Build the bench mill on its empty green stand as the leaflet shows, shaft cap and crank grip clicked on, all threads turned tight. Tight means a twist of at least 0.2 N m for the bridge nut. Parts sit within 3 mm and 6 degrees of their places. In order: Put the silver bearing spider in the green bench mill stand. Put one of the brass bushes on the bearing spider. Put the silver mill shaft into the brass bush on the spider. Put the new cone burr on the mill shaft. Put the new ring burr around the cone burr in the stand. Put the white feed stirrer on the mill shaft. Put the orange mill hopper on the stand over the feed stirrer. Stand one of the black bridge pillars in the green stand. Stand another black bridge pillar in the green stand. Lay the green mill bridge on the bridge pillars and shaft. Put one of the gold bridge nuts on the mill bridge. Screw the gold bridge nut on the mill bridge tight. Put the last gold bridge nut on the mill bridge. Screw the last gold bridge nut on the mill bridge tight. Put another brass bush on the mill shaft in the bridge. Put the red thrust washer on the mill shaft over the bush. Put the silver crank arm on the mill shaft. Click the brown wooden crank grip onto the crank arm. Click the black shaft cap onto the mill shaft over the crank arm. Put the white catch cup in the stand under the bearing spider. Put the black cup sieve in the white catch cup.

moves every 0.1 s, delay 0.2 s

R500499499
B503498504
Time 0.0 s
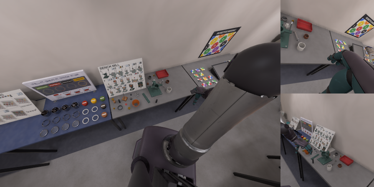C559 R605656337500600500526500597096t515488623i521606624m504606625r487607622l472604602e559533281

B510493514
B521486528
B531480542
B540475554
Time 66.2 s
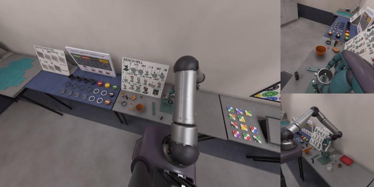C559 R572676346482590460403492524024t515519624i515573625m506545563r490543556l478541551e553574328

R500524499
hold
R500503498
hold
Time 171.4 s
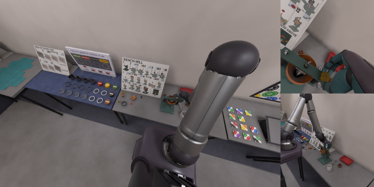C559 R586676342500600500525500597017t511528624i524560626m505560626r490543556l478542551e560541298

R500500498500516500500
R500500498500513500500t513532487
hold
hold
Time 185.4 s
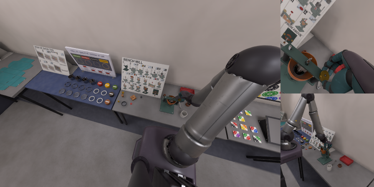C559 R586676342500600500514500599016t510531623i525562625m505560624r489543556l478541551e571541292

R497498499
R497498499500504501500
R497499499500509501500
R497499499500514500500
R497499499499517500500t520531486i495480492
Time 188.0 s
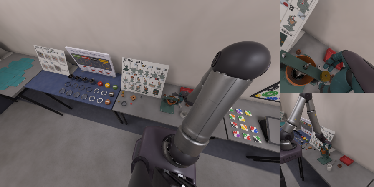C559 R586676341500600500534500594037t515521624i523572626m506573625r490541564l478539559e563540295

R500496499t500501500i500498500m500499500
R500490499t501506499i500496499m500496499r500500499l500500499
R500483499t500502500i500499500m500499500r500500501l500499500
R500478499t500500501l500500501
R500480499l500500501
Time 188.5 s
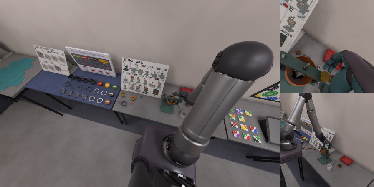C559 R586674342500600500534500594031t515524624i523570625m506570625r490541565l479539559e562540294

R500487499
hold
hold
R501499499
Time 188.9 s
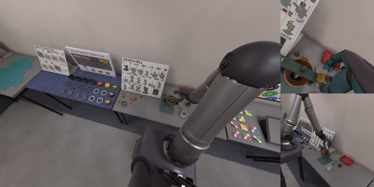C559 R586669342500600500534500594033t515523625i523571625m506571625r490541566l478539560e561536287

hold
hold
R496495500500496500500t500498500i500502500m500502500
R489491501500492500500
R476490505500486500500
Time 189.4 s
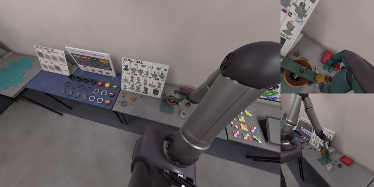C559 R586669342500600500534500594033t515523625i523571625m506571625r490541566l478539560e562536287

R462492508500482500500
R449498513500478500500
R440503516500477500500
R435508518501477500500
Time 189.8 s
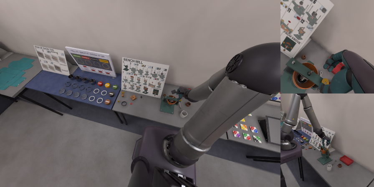C559 R578666344500600500519500598037t515521625i523573626m506573625r490541566l478539560e562534283

R434511519501478500500
R435513519500478500500
R435515519500478501500
R436517520500479501500
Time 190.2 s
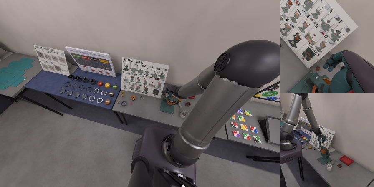C559 R557669350501600500493500600037t515521625i523573626m506573625r490541566l478539560e558535287

R436518520501479501500
R437520520501480500500
R437520520501480500500
R438522520500480500500
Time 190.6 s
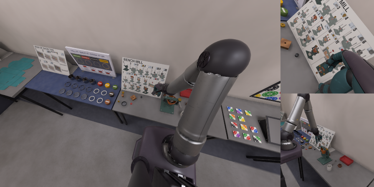C559 R536674357500600500469500595037t515521625i523573626m506573625r490541566l478539560e554540297

R438522521500479501500e486528534
R440524521500480501500e489532534
R440524521501480501500e493535534
R440525521501480501500e499540535
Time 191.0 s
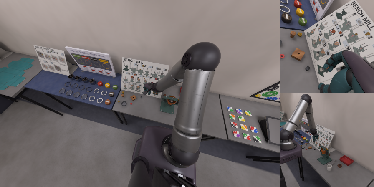C559 R515682364500600499448501585037t515521625i523573626m506573625r490541566l478539560e548548308

R441525522501480501500
R441527522500480500500
R442528522500480500500
R442528523501480501500
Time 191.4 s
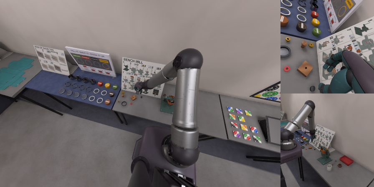C559 R495690371500600500430500571037t515521625i523573626m506573625r490541566l478539560e547561320

R443528524501480501500
R444529524501480501500
R446530524501480501500
R448532524501480501500
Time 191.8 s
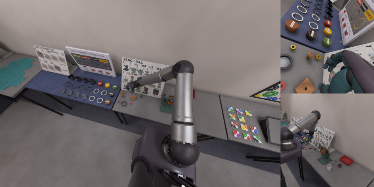C559 R476700379501600500415501553037t515521625i523573626m506573625r490541566l478539560e554584332

R452533522501480501500
R462531517500483501500
R473526511500486501500
R485516506
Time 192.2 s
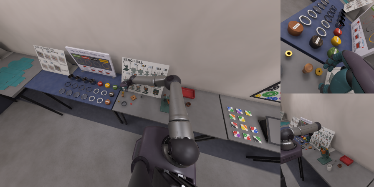C559 R458711387500600500405500532037t515521625i523573626m506573625r490541566l478539560e552615337

hold
hold
hold
hold
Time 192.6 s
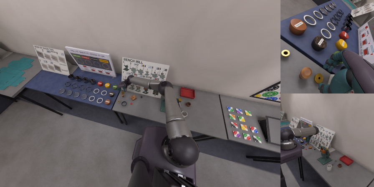C559 R453716390500600500403500523037t515521625i523573626m506573625r490541566l478539560e544628336

R501508498
R501516497
R501522497
R500522498
R500516498
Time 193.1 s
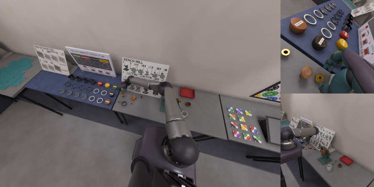C559 R453719390500600500403500523037t515521625i523573626m506573625r490541566l478539560e544630336

hold
hold
Rt500507500i500495500m500495500
hold
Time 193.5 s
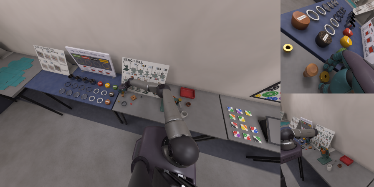C559 R453725389500600500403500523037t515521625i523573626m506573625r490541566l478539560e542634335

Rt500506500i500495500m500495500
Rt500506500i500495500m500495500
Rt500505500i500495500m500495500
Rt500500499i500494500m500495500
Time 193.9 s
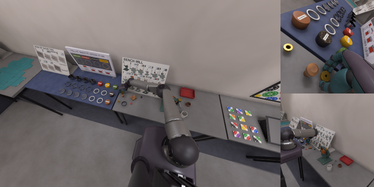C559 R453725389500600500403500523026t515527625i523568626m506568625r490541566l478539560e542634335

Rt500504499i500498499m500498499
Rt501510497i500498498m500497498r500500498l501500498
Rt501515496i499497498m500497498r500500497l501500497
Ri499495499m500495498
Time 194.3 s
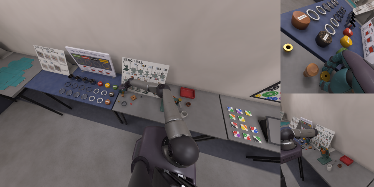C559 R453725389500600500403500523022t515527625i524563626m506564626r490541566l478539560e542634335

Rr500500497l501500497
Rm500494498r500500497
Rt501511497l501501498
Rr500500497l500500498
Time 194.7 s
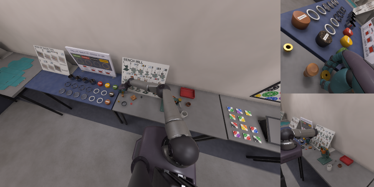C559 R453725389500600500403500523020t515530624i524565625m506566625r490540563l479539557e542634335

hold
Rr500501497l500500498
hold
hold
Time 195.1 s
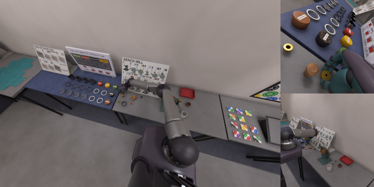C559 R453725389500600500403500523020t515530624i524565625m506566625r490540559l479539554e542634335

Rr500501498l500501499
R501498499
hold
R502498499r500501499l500501499
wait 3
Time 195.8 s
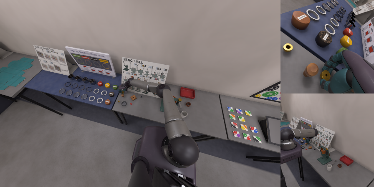C559 R453725389500600500403500523020t515530624i524565625m506566625r490542556l478541551e542634335

hold
R501489498
R502477498500502500500
R509461496500505500500
R518451492501509500500e529447507
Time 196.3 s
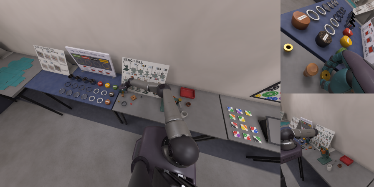C559 R453723389500600500403500523020t515530624i524565625m506566625r490543556l478541551e543634335

R531447487500512500500e539436505
R541449482500513500500
R550453479499513500500
R554457476499513500500
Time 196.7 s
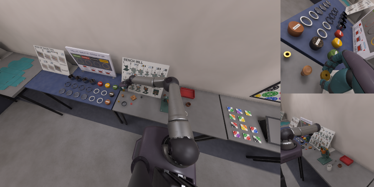C559 R460709387500600501406499533020t515530624i524565625m506566625r490543556l478541551e551619337

R557461475499513500500
R558463475500512501500
R560466475500512500500
R561468475500512500500
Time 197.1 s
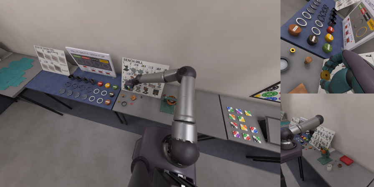C559 R477695380499600501411499546020t515530624i524565625m506566625r490543556l478541551e563594334

R561470474499512500500
R562471474499511500500e531456461
R562473474499511500500e534463459
R563475474500511500500e535467456
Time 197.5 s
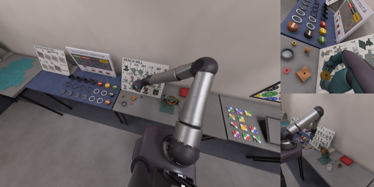C559 R496685372499600501419498558020t515530624i524565625m506566625r490543556l478541551e571573323

R563476474500512500500
R564478473500512500500
R564480473500512500500
R565482473500512501500
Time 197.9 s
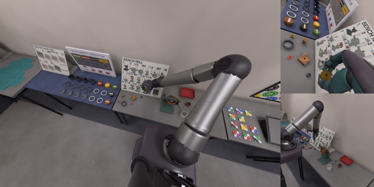C559 R517676364499600502427498568020t515530624i524565625m506566625r490543556l478541551e581559309

R565484474500513501500
R566487474500514500500
R563491475500515500500
R558496476500516500500t501510497i499494498m499493497
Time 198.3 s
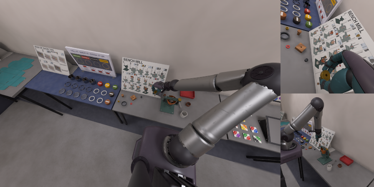C559 R541669355498600502439497579020t515530624i524565625m506566625r490543556l478541551e597553287

R544503481500515500500
R529506487500513500500
R514506494
R506503497
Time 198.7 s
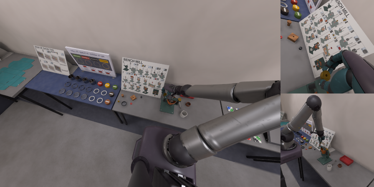C559 R556669349498600503452497588020t515530624i523564625m506565625r490543556l478541551e600550278

hold
hold
R500499499
hold
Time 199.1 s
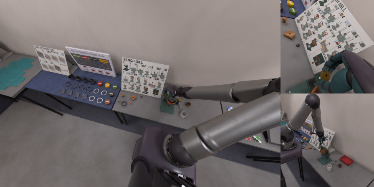C559 R558671348498600503457497590020t515530624i523564625m506565625r490543556l478541551e597548278

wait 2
R499500499
hold
Rt500511498
hold
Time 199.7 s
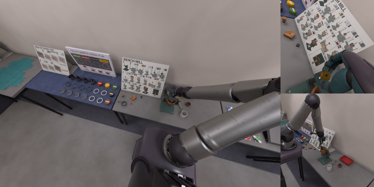C559 R558671348498600503457497590020t515530624i523564625m506565625r490543556l478541551e597548278

hold
Rt500512497m500495499
hold
R500500499499501501500
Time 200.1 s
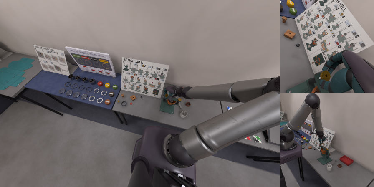C559 R558671348498600503457497590020t515529625i523564625m506565625r490543556l478541551e596548278

R500502500497501503500
R500503500496501504500
R501504500
R500504499
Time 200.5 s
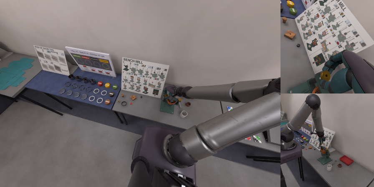C559 R558671349496600500457498590020t514530625i523564625m506565625r490543556l478541551e600550278

R499505499
R499506499
R500508499
R500507499
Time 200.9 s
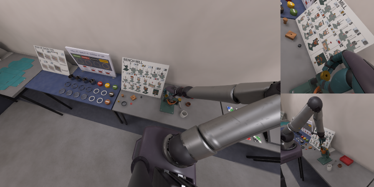C559 R558673349495600499457499591020t514530625i523564625m506565625r490543556l478541551e602552278

hold
hold
hold
hold
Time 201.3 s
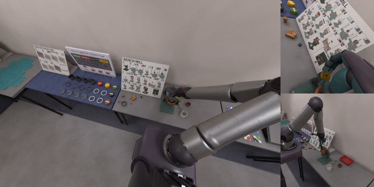C559 R558675349495600499458499591020t514530625i523564625m506565625r490543556l478541551e601552280

Rt501506499i500498500m500497499
Rt500499500i500499500m500499500
Rt500498500i500502500m500502500
Rt500496500i500504500m500504500
Rt500489500i500511500m500511500r500499502l500499501
Rt501479499i500522500m500521499r500497503l501497503
Rt501480500i500520500m500519500r500498506l501498505
R500500499r500499504
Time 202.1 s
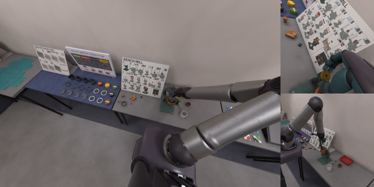C559 R558675349495600499458499591037t514521625i524572625m506574626r490542557l478541552e601552281

Rt500495500r500500503l500500502
Rm501501500r500500502l500500502
R498501504500500499500r500500502
R493502513501500496500r500500502
